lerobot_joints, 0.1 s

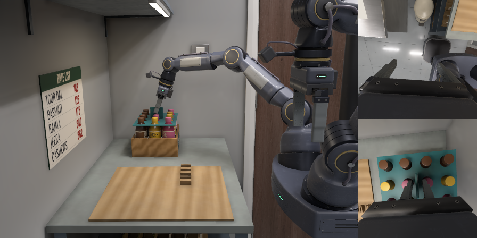R joints 28 44 0 42 -7 67 -31, 623 -531 188, 34 0 -94, 1 -100 0, 27. L joints -8 -26 -15 104 -27 98 -10, 218 381 336, 0 0 -100, 0 -100 0, 110. Torso joints 536. Base. Camera 437 1048 510, 5 -97 -23, -100 -5 -2
{"right_j1.pos": 27.6, "right_j2.pos": 44.2, "right_j3.pos": -0.3, "right_j4.pos": 41.6, "right_j5.pos": -7.4, "right_j6.pos": 67.1, "right_j7.pos": -30.7, "right_grip.pos": 24, "left_j1.pos": -8.2, "left_j2.pos": -26.1, "left_j3.pos": -15.3, "left_j4.pos": 103.9, "left_j5.pos": -26.9, "left_j6.pos": 98.3, "left_j7.pos": -10.4, "left_grip.pos": 100, "t1.pos": 535.5, "forward.pos": 0.0, "left.pos": 0.0, "turn_left.pos": 0.0}

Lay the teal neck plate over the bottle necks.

{"right_j1.pos": 27.6, "right_j2.pos": 44.2, "right_j3.pos": -0.3, "right_j4.pos": 41.4, "right_j5.pos": -7.3, "right_j6.pos": 67.3, "right_j7.pos": -30.7, "right_grip.pos": 29, "left_j1.pos": -8.2, "left_j2.pos": -26.1, "left_j3.pos": -15.3, "left_j4.pos": 103.9, "left_j5.pos": -26.9, "left_j6.pos": 98.3, "left_j7.pos": -10.4, "left_grip.pos": 100, "t1.pos": 535.6, "forward.pos": 0.0, "left.pos": 0.0, "turn_left.pos": 0.0}
